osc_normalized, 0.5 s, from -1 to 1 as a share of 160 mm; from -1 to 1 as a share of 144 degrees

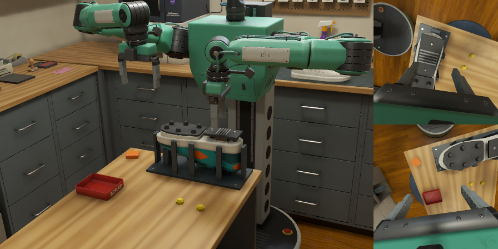R 569 -99 1157, 0 0 -100, 0 100 0, 110. L 525 150 1059, 2 0 -100, 98 17 2, 75. Base. Camera 1653 692 1547, -80 -47 -37, -49 87 -4

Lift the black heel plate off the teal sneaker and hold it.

[0.002, 0.002, -0.001, 0.000, 0.000, 0.000, -1.00, -0.098, 0.025, -0.027, 0.001, 0.000, -0.026, -0.37, 0.000, 0.000, 0.000]
